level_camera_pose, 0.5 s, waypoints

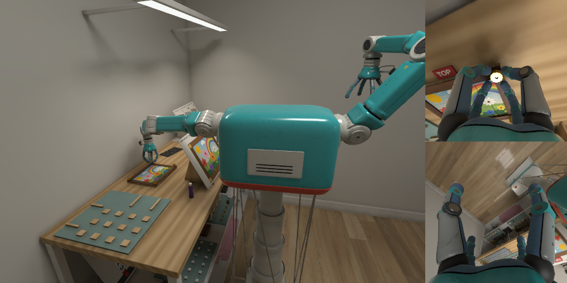R 682 190 1024, 0 100 0, -97 0 23, 126, tips 0 -73 123, 72 0 123, 0 72 123, -72 0 123. L -428 616 1337, 0 100 -1, -14 1 99, 27, tips 0 20 123, 20 0 123, 0 -20 123, -20 0 123. Base. Camera 654, -1 35 94, 100 4 0
R671547506500600500403500523126t500500500i500500500m500500500r500500500 L393654584500600499486501599027t500500500i500500500m500500500r500500500 B500500500

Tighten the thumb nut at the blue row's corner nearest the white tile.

L393654584500600499403501526027
